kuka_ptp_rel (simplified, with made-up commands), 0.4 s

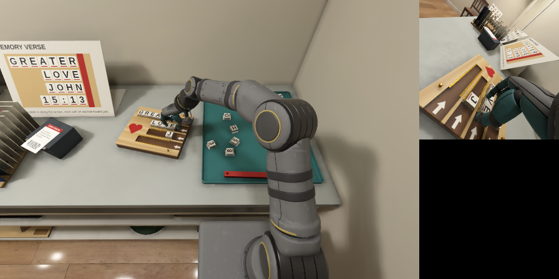R joints -2 41 31 82 14 37 -60, 510 300 71, 0 1 -100, 29 96 1, 22, tips 12 15 105, 13 64 106, 6 36 59. Torso joints 449. Base. Head 0 53. Camera 14 159 634, 61 0 -79, 0 -100 0

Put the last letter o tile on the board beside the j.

PTP_REL {A1 6.22, A2 0.29, A3 -3.78, A4 -1.15, A5 3.09, A6 -5.47, A7 4.13}
GRIP(22.8)
SET_middle({middle_x 0.0, middle_y 0.4, middle_z 2.0})
